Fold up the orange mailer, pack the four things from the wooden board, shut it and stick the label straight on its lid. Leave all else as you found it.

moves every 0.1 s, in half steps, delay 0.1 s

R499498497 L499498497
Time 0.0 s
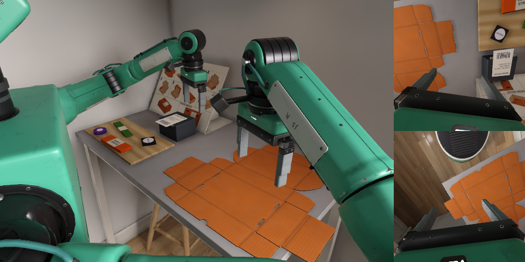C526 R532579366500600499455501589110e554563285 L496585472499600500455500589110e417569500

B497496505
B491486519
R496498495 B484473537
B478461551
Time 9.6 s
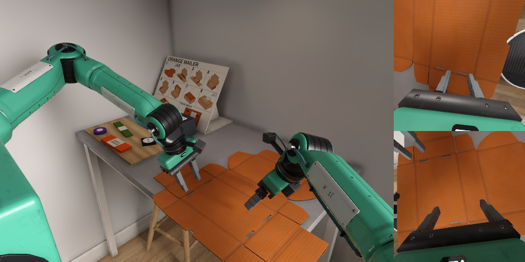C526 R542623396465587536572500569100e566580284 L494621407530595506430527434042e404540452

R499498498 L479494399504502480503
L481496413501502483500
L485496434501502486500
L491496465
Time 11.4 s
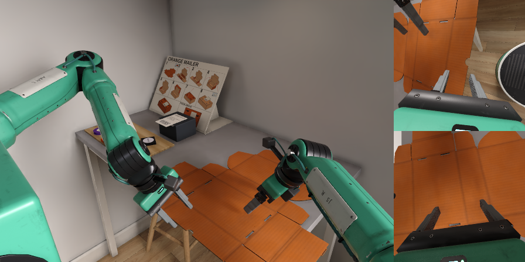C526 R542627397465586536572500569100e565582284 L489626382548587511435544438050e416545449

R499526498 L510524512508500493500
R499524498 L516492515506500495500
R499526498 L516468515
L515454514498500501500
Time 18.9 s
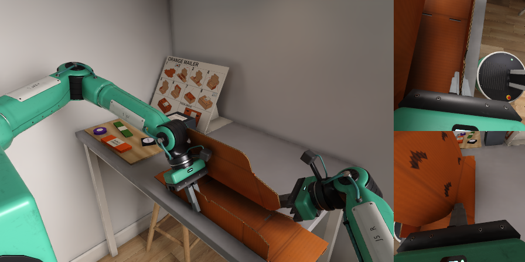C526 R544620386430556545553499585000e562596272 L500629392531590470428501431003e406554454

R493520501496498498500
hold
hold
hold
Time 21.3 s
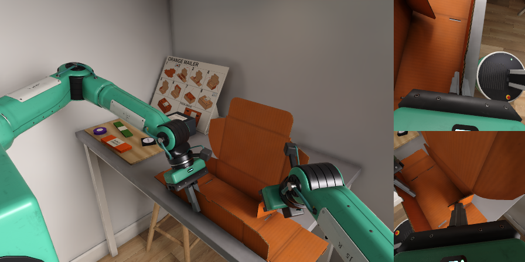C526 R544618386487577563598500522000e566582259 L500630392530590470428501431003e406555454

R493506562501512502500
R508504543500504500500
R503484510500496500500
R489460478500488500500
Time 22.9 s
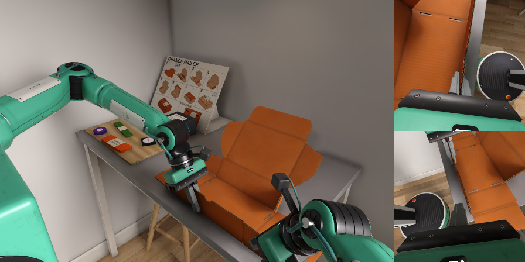C526 R530619353462576552581500559000e560578232 L500630392530590470428501431003e406554454

R541504563499482498500
R521500574499478498500e524512595
R493498577500478500500
R470498573500478500500
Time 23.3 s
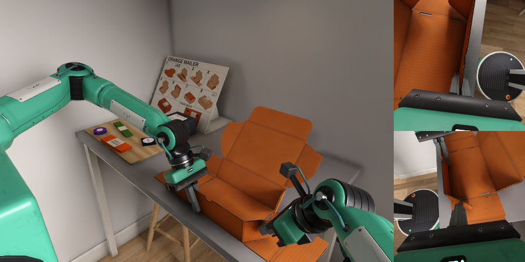C526 R536620366455576546572500570000e564582246 L500630392530590470428501431003e406555454

R449498560500480500500
R437498541502482499500
R438500514502488499500
R452496494
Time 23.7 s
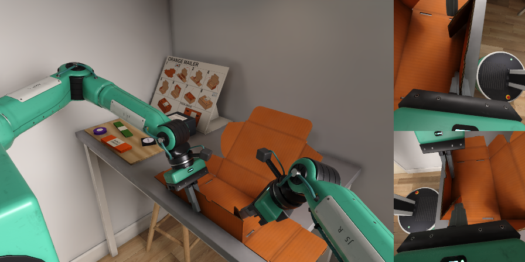C526 R525620377449576539560500580000e566585264 L500630392530590470428501431003e406554454

R486478496500504500500
R519458507500514500510
R536450511493528501507 L496520498
R540458513484540500509
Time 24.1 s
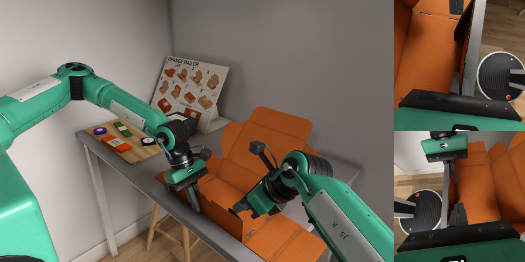C526 R523615377450577541563500577000e566584264 L500630392530590470428501431003e406554454

R535476513479548500500
R529490509476554500506
R526496506476556500500
R526496506475558498506
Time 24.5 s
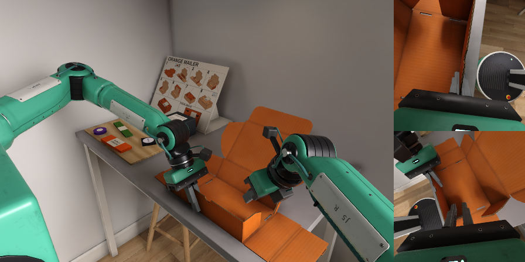C526 R532609380468584544589510545014e567577266 L500630392530590470428501431003e406554454

R526496506473558499500e503464531
R526496506473558499505
R526496506473558499500
R526498506474556501506
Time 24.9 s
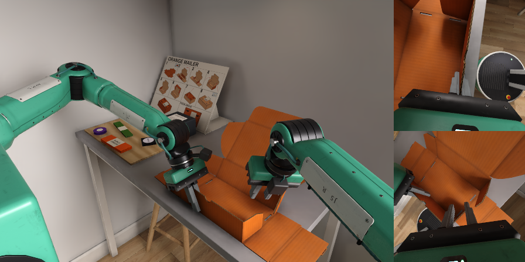C526 R538609381486592536599514501025e568570271 L500630392530590470428501431003e406554454

R526498506474556501500
R526496506473558499505
R526496506473558499500
R526496506475556498504
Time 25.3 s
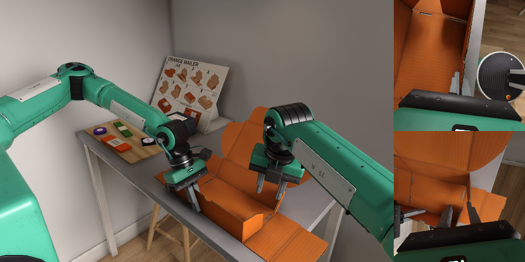C526 R544608382499598520589510456036e568565281 L500630392530590470428501431003e406554454

R524498506477550498500
R518498506482540500500
R510498502489522499500
hold
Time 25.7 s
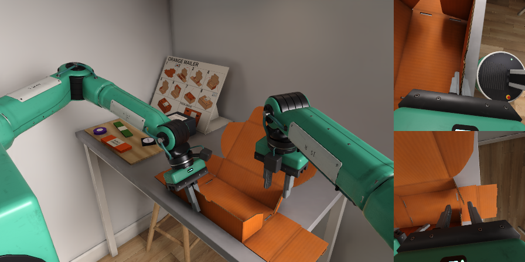C526 R549608384503600504569501428040e566561290 L500630392530590470428501431003e406554454

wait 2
R500500500500500500500
hold
R500502500
hold
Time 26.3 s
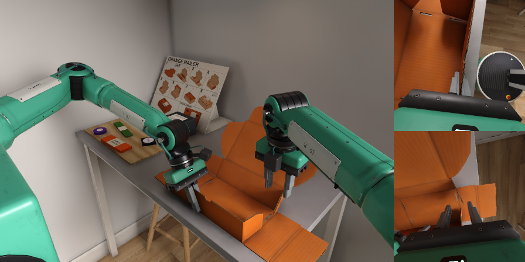C526 R549608384504600504569500427040e566561291 L500630392530590470428501431003e406554454

hold
hold
R503524503497500503495
R507550505494500508490
R508562506491500511500
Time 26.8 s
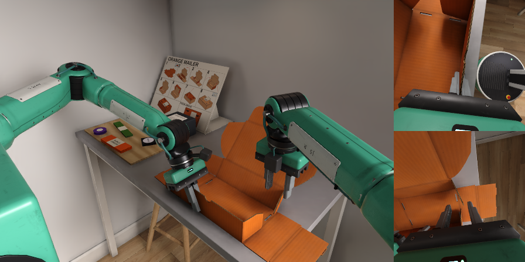C526 R549608384504600503569500427040e566562292 L500630392530590470428501431003e406554454

R508560506492500509494e494524521
R501550504495500504500
R497536503498500501486
R494522505
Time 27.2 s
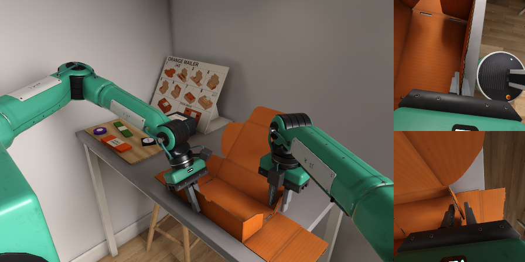C526 R551622385497600497569500427024e565567295 L500630392530590470428501431003e406554454

R494512505500500500494
R495506504500500500490
R503506497499502498500
R505506496
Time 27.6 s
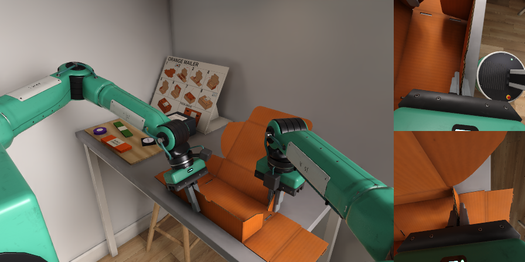C526 R549625387496600498569501428003e564568296 L500630392530590470428501431003e407554454

R505506496500502497500
R503510495510502487500
R500514494522502476500
R502516493526504469500
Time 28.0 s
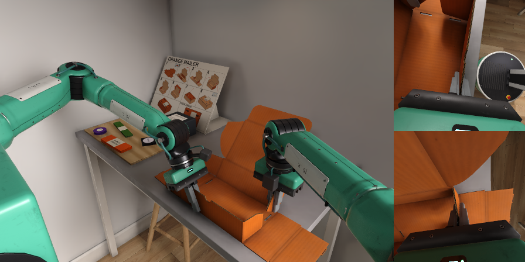C526 R549625387498600499570501428003e565568294 L500630392530590470428501431003e407554454

R500516494526504469500
R502516496526502469500
R502516496528502471500 L496518498498500504510
R500522494521502479500 L496512498500500503509
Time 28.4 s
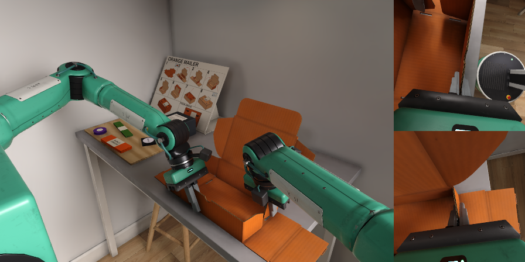C526 R548627386524594523569500428002e566569286 L500630392530590470428501431003e407554454

R499528496512502487500 L500506503500500503511
R497526497505502496500 L501498504
L501490507500500500500
R499526496502500499500 L494466511499500498500
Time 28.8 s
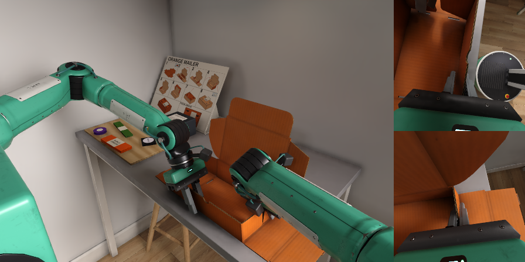C526 R548628385535588533569500427002e567571283 L500630392529591469427500431022e407554454

L480444517497500497500
L471424525496500495500
L463416534492498494495
L446434541488494489500
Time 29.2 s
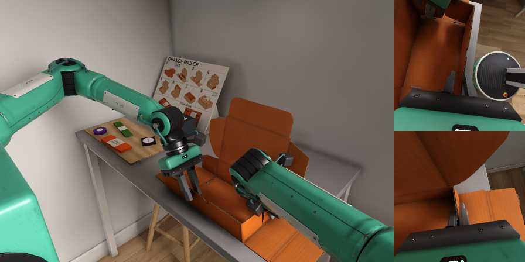C526 R547628385534588533569500428002e567571283 L496619396531590468428500431022e398551455

L427466550484488485492
L418492549482484482500e351536499
L423510545482484482492e358538488
Re500508503 L448540526488490486500e411538489
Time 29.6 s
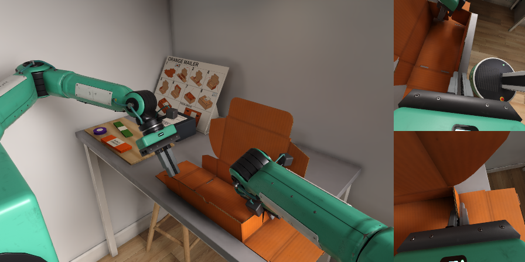C526 R547629385534588533569500428002e567572283 L481610406543582462434500425008e370554457

R500524497 L479562510e472534495
L517552523498504501500e515522505
L542524543500510500500e546514508
L563506536500516500500
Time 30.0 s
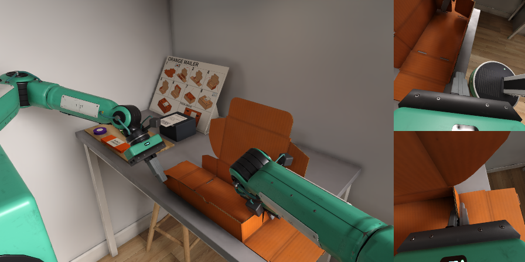C526 R547629385534588533569500428002e567571283 L475619411550577459437500423000e360561456

L574502518501522502500
L580500492501524502500
L576500469500522500500
L558500448502520499500
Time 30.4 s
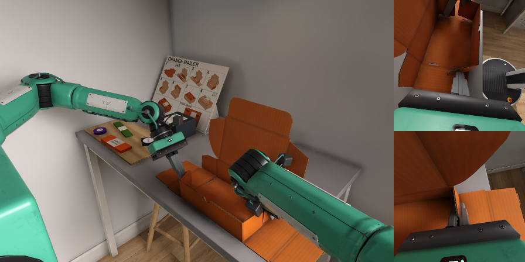C526 R547629385535587533569500427002e567571283 L491621416542577452425499434000e377563458

L538500433502520499500e566500496
L513498439500512500500e540492497
L496496453
L495480485500496500500
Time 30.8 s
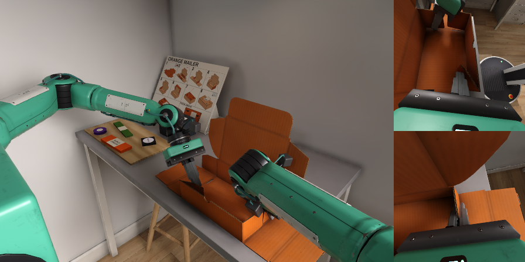C526 R547629385535587534569500427002e567571283 L499620404535577447417500445000e391563457

L506458519500490500500
L511450549500484500500
L506454569500480500500
L501468587499480498500
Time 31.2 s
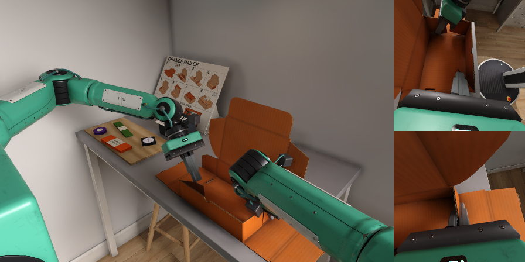C526 R547629385535587534569500427002e567571283 L500613407539577449421500439000e389559457

L494482597499480498500
L492490602500480500500
L495490602501480502500e479494500
R500524497 L507494600500484500500e497494500
